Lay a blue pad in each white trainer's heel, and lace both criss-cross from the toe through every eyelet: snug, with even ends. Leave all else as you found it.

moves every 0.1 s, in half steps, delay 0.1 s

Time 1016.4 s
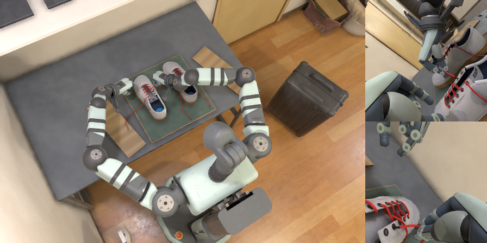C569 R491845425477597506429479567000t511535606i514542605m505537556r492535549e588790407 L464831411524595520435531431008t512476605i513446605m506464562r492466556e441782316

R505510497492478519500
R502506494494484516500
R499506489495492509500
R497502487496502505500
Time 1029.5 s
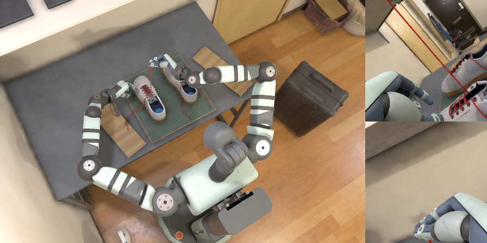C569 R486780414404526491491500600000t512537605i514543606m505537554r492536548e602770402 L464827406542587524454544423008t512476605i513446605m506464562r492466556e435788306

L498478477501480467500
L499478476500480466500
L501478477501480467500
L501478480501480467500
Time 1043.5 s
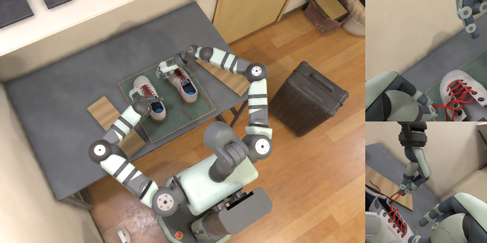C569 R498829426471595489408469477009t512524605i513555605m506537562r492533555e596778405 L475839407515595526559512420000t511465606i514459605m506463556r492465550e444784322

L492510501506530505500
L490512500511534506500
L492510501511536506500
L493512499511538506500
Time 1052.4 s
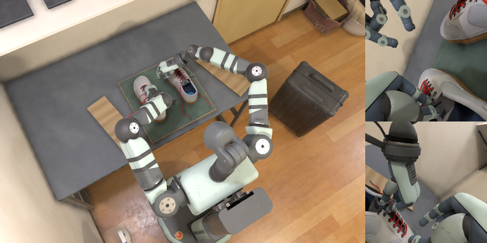C569 R498829426471595489408469477009t512524605i513555605m506537562r492533555e596778405 L487847409486599501526505404000t512466605i514456606m505464559r492466552e468765336

L501490496519506464500m500500497r500500498
L501492496521504465500r500500498
L503490497522502467500r500499498
L503490497524502468500m500499499
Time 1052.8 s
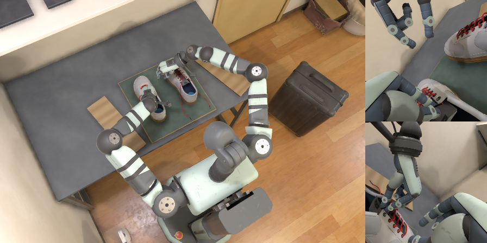C569 R498829426471595489408469477009t512524605i513555605m506537562r492533555e596778405 L488844410511598514523512403000t512466605i514456606m505463556r492466550e453770327

L504488498525500469500m500499499
L505490497525498469500r500499499
L505492497522498474500
L503494497517498483500
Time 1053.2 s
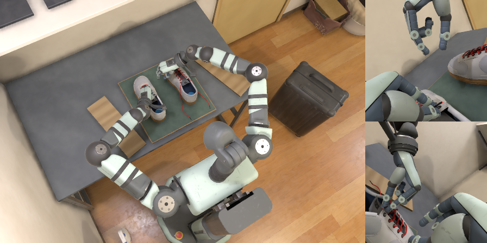C569 R498829426471595489408469477009t512524605i513555605m506537562r492533555e596778405 L489842410532590531527523406000t512466605i514456606m505463554r492465549e443778318

L501496498510498490500
hold
hold
L501498498
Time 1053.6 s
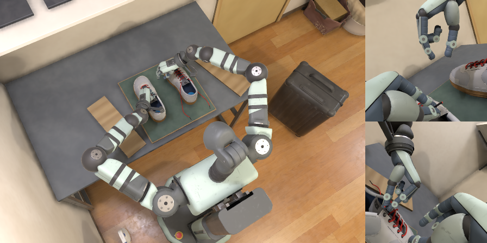C569 R498829426471595489408469477009t512524605i513555605m506537562r492533555e596778405 L489841410539584538530528409000t512466605i514456606m505462554r492464548e440782315

hold
L501498498
L503498500
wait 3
L500494497501498496500
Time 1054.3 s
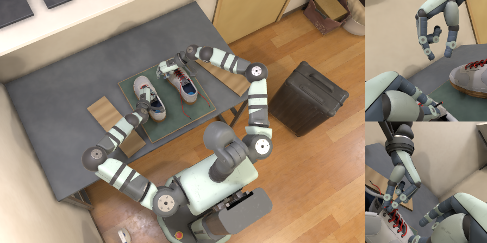C569 R498829426471595489408469477009t512524605i513555605m506537562r492533555e596778405 L490841411539584538530528409000t512466605i514456606m505462554r492464548e440782315

L500490497502494491500
L498484496506490484500e490518490
L498478496509486476500
L497474495510482472500
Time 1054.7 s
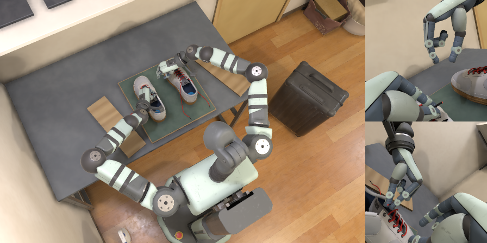C569 R498829426471595489408469477009t512524605i513555605m506537562r492533555e596778405 L489839411544579542537527411000t512466605i514456606m505462554r492464548e439783314

L498472493511480471500
L498470496511480471500
L498470496511480471500
L497466495511482471500
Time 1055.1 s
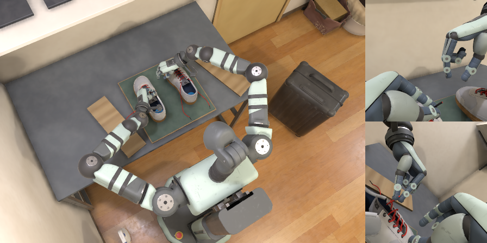C569 R498829426471595489408469477009t512524605i513555605m506537562r492533555e596778405 L489832410553565554554523419000t512466605i514456606m505462554r492464548e437786310

L495460493511482471500
L492446494511480471500
L491432492510480469500
L488418490511482471500
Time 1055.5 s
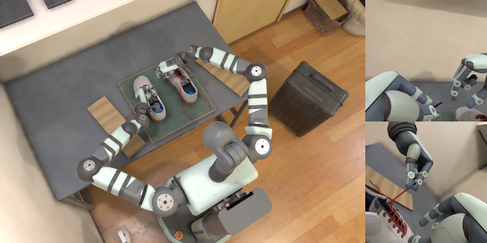C569 R498829426471595489408469477009t512524605i513555605m506537562r492533555e596778405 L488822410557548566569515429000t512466605i514456606m505462554r492464548e435787307

L486408489511482471500e498474480
L483404489511482471500e500472482
L485408490509482474500e503468487
L491422492507488482500
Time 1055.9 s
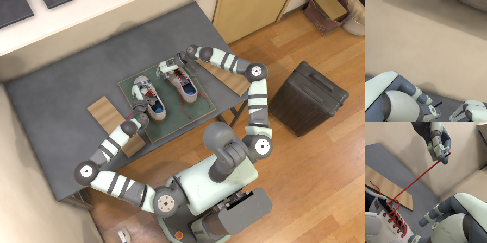C569 R498829426471595489408469477009t512524605i513555605m506537562r492533555e596778405 L484804408557531576579504439000t512466605i514456606m505462554r492464548e435782302

L495442496505494491500
L498460499
L501470498
L503482497
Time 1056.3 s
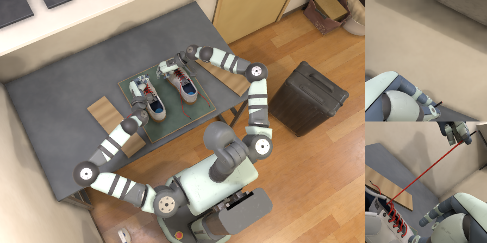C569 R498829426471595489408469477009t512524605i513555605m506537562r492533555e596778405 L483793408555526579582500443000t512466605i514456606m505462554r492464548e436776300

hold
L501498498
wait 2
L501492498
L501486498
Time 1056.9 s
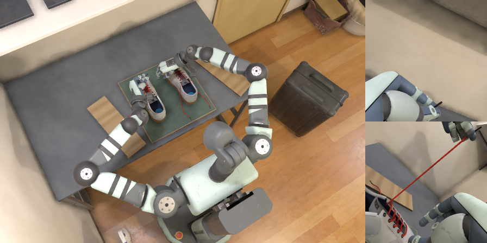C569 R498829426471595489408469477009t512524605i513555605m506537562r492533555e596778405 L483791408555526579582500443000t512466605i514456606m505462554r492464548e436774300

hold
L501494496
L497502485
L489510470
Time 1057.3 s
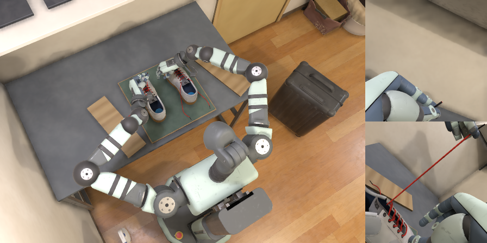C569 R498829426471595489408469477009t512524605i513555605m506537562r492533555e596778405 L483790408555526579582500443000t512466605i514456606m505462554r492464548e436773300

L478524445
L469534425499502502500
L464542415495508509500
L465550417492514516500
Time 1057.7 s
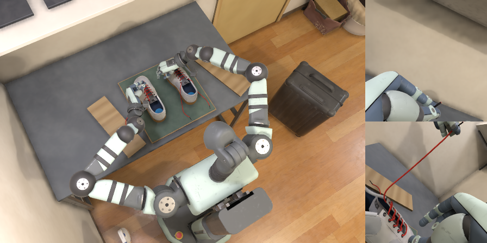C569 R498829426471595489408469477009t512524605i513555605m506537562r492533555e596778405 L479794398555526579582501443000t512466605i514456606m505462554r492464548e433778289

L473566429491518521500
L483582445490520525500
R503500500 L494594466490520525500
L501602483490520525500
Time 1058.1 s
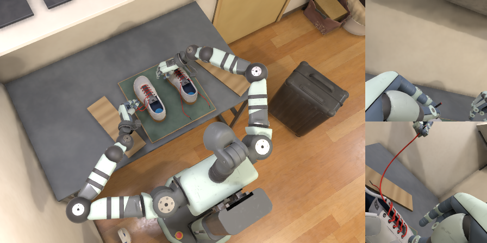C569 R498829426471595489408469477009t512524605i513555605m506537562r492533555e596778405 L472808383559539571574508433000t512466605i514456606m505462554r492464548e431788270

L506606489490520525500
L510602490490520525500e495532512
L519590490490522525500e495526519
L526572493490522528500e497516526
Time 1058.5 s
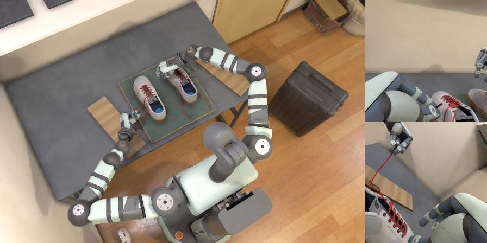C569 R498829426471595489408469477009t512524605i513555605m506537562r492533555e596778405 L473830380560554559562516423000t512466605i514456606m505462554r492464548e430795269

L535554495489524529500
L539540496489524529500
L542530496490522528500
L544526494490522528500
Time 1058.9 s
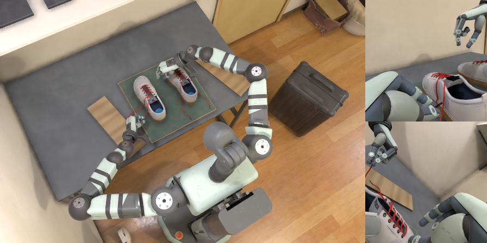C569 R498829426471595489408469477009t512524605i513555605m506537562r492533555e596778405 L479843379556569545545521413000t512466605i514456606m505462554r492464548e430797275

L539524491489524529500
L534526487489524529500
L531526484489524529500
L527528480488522527500
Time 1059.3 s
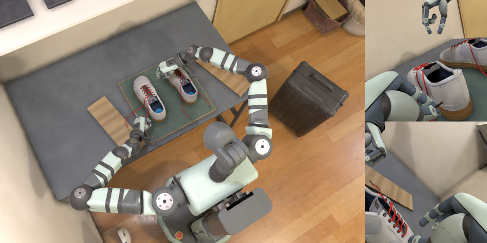C569 R498829426471595489408469477009t512524605i513555605m506537562r492533555e596778405 L486849377546583531525521406000t512466605i514456606m505462554r492464548e430795283

L522528479488522527500
L521528478490522528500
L518528478489524529500
L515528482489524529500
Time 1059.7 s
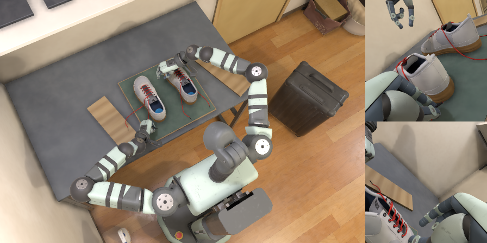C569 R498829426471595489408469477009t512524605i513555605m506537562r492533555e596778405 L491856372533593518506517402000t512466605i514456606m505462554r492464548e430792290

L513530485489524529500
L512528489490522528500
L509526492488520527500
L508526494490520525500e516494550
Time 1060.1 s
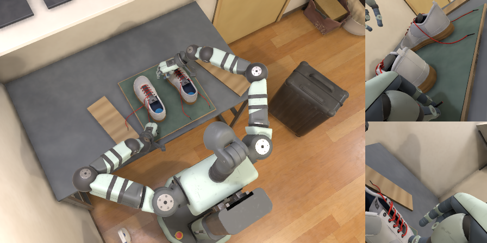C569 R498829426471595489408469477009t512524605i513555605m506537562r492533555e596778405 L493862369515599507487509401000t512466605i514456606m505462554r492464548e433788300

L507520495493516518500
L505512494495510512500
hold
L501500498500502503500
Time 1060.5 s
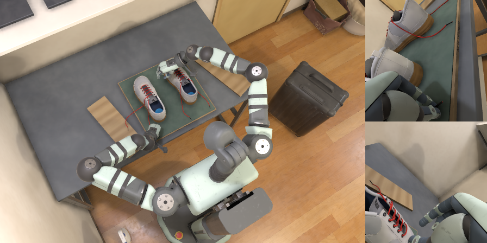C569 R498829426471595489408469477009t512524605i513555605m506537562r492533555e596778405 L494867368501600500475501403000t512466605i514456606m505462554r492464548e435787307

hold
L501500498500500500500
hold
Lt501494497i501506498m500500502r500501502
Lt500501499i500498500m500500505r500501504
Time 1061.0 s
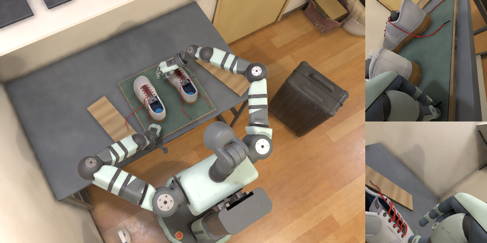C569 R498829426471595489408469477009t512524605i513555605m506537562r492533555e596778405 L494867368500600500474500403000t512466605i514456606m505462554r492464548e436787308

Lt500506499i499493500m500500505r500501505
Lt500507499i499491499m500500505r500501505
Lm500501504r500501504
Lt500503500i499497500
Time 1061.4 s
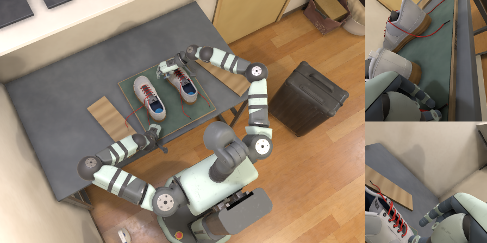C569 R498829426471595489408469477009t512524605i513555605m506537562r492533555e596778405 L494867368500600500474500403002t512471604i513450605m505463560r492466554e436787308

hold
L501496498
L500488500
L497478500
L483470504
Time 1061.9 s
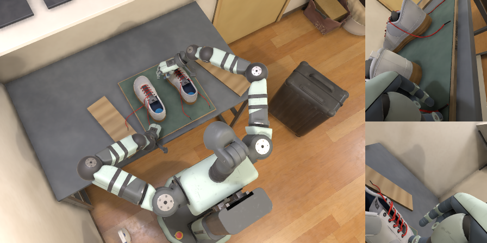C569 R498829426471595489408469477009t512524605i513555605m506537562r492533555e596778405 L493866368500600500475500403005t512473604i513448605m505464562r492466555e436786308

L467466509
L456466513
L456468513
L464474512
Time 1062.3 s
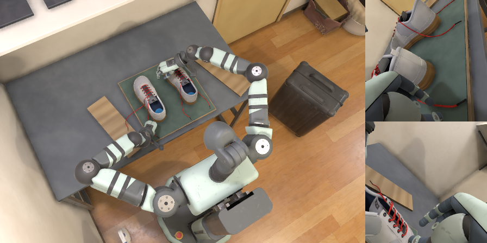C569 R498829426471595489408469477009t512524605i513555605m506537562r492533555e596778405 L488860370500600500474500403005t512473604i513448605m505464562r492466555e435782303

L474480507
L487490503
hold
hold
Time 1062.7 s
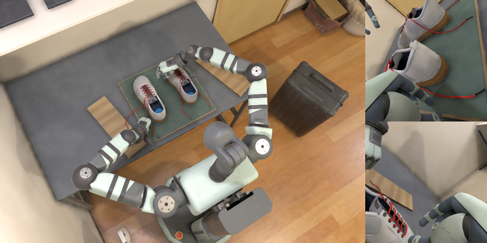C569 R498829426471595489408469477009t512524605i513555605m506537562r492533555e596778405 L482856371500600500474500403005t512473604i513448605m505464562r492466555e434781298

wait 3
Lt500504501i499495501
Lt500515502i499482502
Lt500528501i499471500
L501498498t500532498i500469497
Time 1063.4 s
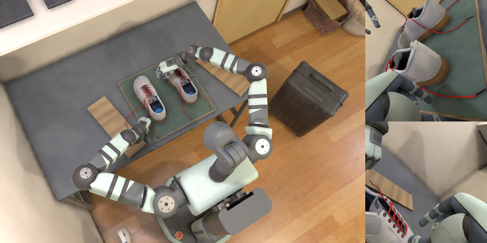C569 R498829426471595489408469477009t512524605i513555605m506537562r492533555e596778405 L482856372500600500474500403018t512481606i512437607m505464562r492466555e434781299

Lt500524497
Li501490497
Li501497499
hold
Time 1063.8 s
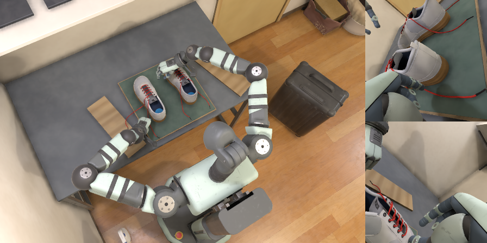C569 R498829426471595489408469477009t512524605i513555605m506537562r492533555e596778405 L482856372500600500474500403058t512509604i512412604m505464562r492466555e434781299

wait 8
L497500500500504500500i500505501
L493502502500512500500t501496501i500510499
L486504501500522500500t501493501i500512494
L480504502500530500500t500491498i500511490
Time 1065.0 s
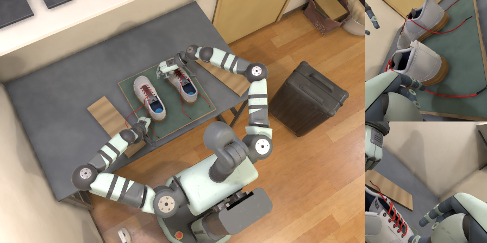C569 R498829426471595489408469477009t512524605i513555605m506537562r492533555e596778405 L481856372500600500471500404057t512509604i513417604m505464562r492466555e433781298

L476504504500534500500t500490493i500510489
L475506505500536500500t499489488i500510492e497512495
L475506505500538500500t500489488i501510496e499510502
L475506505500538500500t500490492i501510499e501508508
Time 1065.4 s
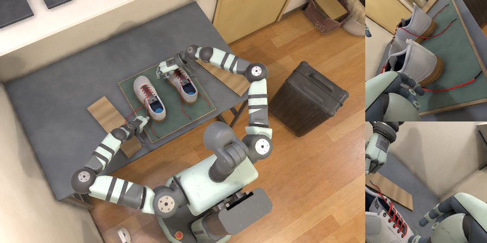C569 R498829426471595489408469477009t512524605i513555605m506537562r492533555e596778405 L477857373500600500452500412038t513498600i513430594m505464562r492466555e432783295

L475504505499538502500t501490496i501505500e501502514
L476506504499538502500t501490499i500505500
L478504505500538500500t500496500i500501500
L475506505498536499500i500503499m500500498r500500498
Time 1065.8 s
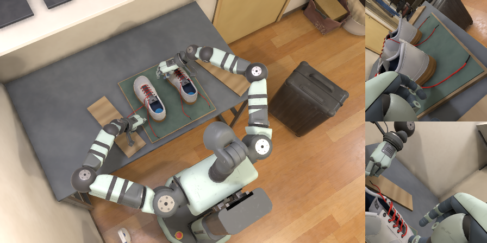C569 R498829426471595489408469477009t512524605i513555605m506537562r492533555e596778405 L471858374500600500428500431019t513484590i514441591m505464562r492466555e433784297

L475506505500536500500t500503500i500502500m500499500r499500500
L475506505499538502500t501499500m500500501
L475506505499538502500t501496500m500500501r500500501
L475504505500538500500t501495500
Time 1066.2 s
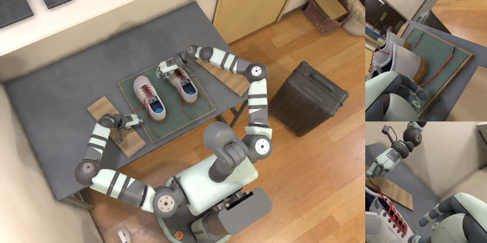C569 R498829426471595489408469477009t512524605i513555605m506537562r492533555e596778405 L465860376500600500412500453017t513483591i514443591m505463562r491466555e435782304

L476504504500536500500t500498499i500502499
L477504502500532500500t500497499i501504499m500500498r500500498
L482502503500526500500t500499500i500499500m500499500r500500501
L489500501500516500500i500498501m500500501r500500501
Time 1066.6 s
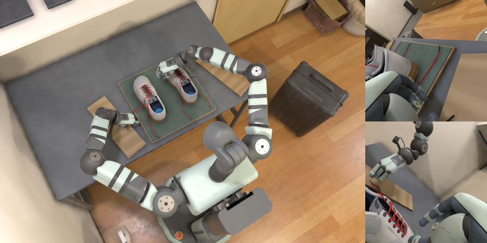C569 R498829426471595489408469477009t512524605i513555605m506537562r492533555e596778405 L460861377500600500403500477012t514479590i515445591m505463562r492466555e439781312

L496498499499508502500m500500501r500500501
hold
L501500498
hold
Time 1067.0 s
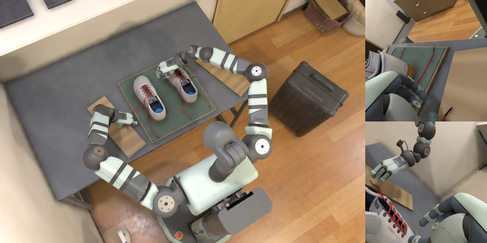C569 R498829426471595489408469477009t512524605i513555605m506537562r492533555e596778405 L458861378500600500401500485012t514478591i515443592m505463562r492466556e441780316

L501502498t500498500i500502500
L501514498t500499500
L502530501500502500500t500496499i500504499m500500498r500500498
L502540501t500498500i500502500m500500501r500499500
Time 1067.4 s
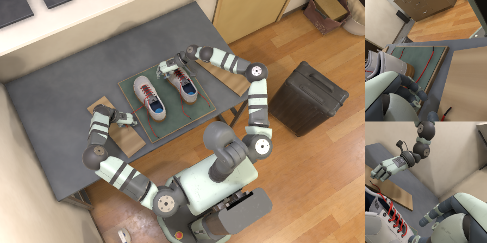C569 R498829426471595489408469477009t512524605i513555605m506537562r492533555e596778405 L458862378500600500401500484011t514477591i515444592m505463562r492466556e441781316

L500542500500502500500t500499499i500502499m500501500
L500534500502502501500t500501500i500500501m500500501r500500501
L501522498i500501500
L503510497t501498499i501503499m500500499r500500499
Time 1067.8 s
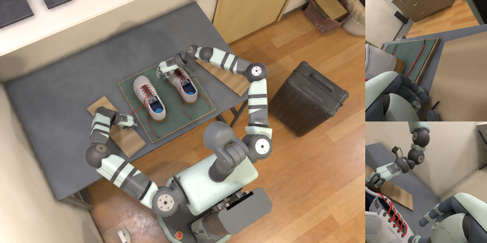C569 R498829426471595489408469477009t512524605i513555605m506537562r492533555e596778405 L458871378500600500401500486008t514475590i515446591m505464562r492466555e442785319

L501506496t501500500i500500501m500499500r500501500
Lt500499500r500500501
Lt500500501i499498502m500500501r500500501
Li500500502
Lt500496500i500503501
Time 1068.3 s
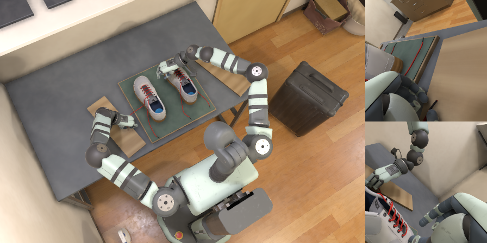C569 R498829426471595489408469477009t512524605i513555605m506537562r492533555e596778405 L459871379500600500401500486007t515475590i515448590m505463562r492466556e442786319

hold
Lt500496500i500504501
Lt500497500i500504501
hold
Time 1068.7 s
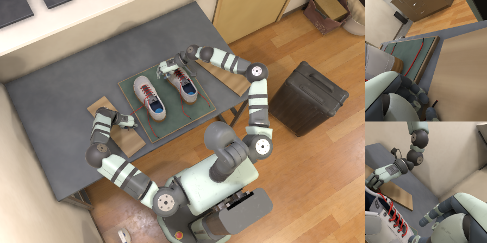C569 R499829426471595489408469477009t512524605i513555605m506537562r492533555e596778405 L459871379500600500401500486002t515471590i515449591m505464563r492466556e442786319

Lt500498500i501504500
Lt500497500i501505500
hold
Lt500497500
Lt500497500i500504500
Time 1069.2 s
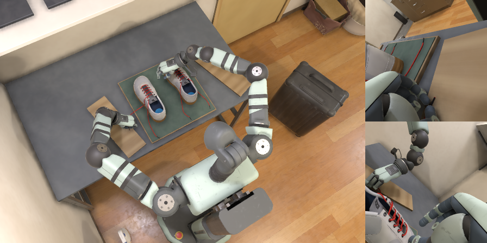C569 R499829426471595489408469477009t512524605i513555605m506537562r492533555e596778405 L459871379500600500401500486000t515468590i516452591m505464563r492466556e442786320

Lt500496500i500504500
Li500504500
Lt500496500i501504500
Lt500496500
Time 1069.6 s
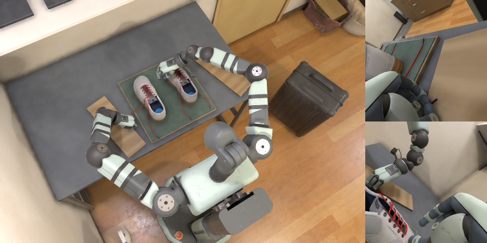C569 R499829426471595489408469477009t512524605i513555605m506537562r492533555e596778405 L459871379500600500401500486000t515464591i516453592m505464563r492466556e442786319

Lt500495500i501505500
Lt500499499i500501500
L497506495t500497497i500504498m500500499r500500499
L497500495t501494496i501507497m500500498r500500497
L497492495t501492495i501508496m500500497
L498482496m500500497
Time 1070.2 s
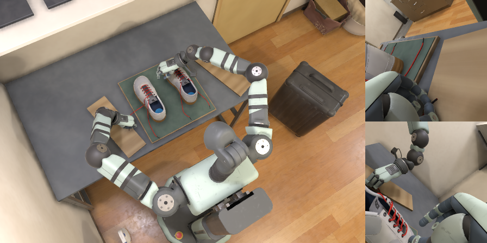C569 R498829426471595489408469477009t512524605i513555605m506537562r492533555e596778405 L458871378499600500401499486000t515464591i516453592m505464561r492466554e442786319

L501474498m500500497r500500498
L501474498m500500497r500500498
L501480498r500500498
L501490498m500500497r500500498
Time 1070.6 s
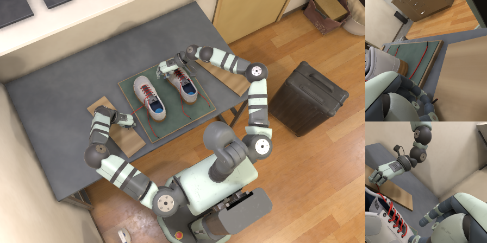C569 R498829426471595489408469477009t512524605i513555605m506537562r492533555e596778405 L458867378499600500401499486000t515464591i515454592m505464558r492466552e442783318

Lr500500498
L501498498m500500497r500500498
Lr500499498
L501496498500500497500m500499498r500499498
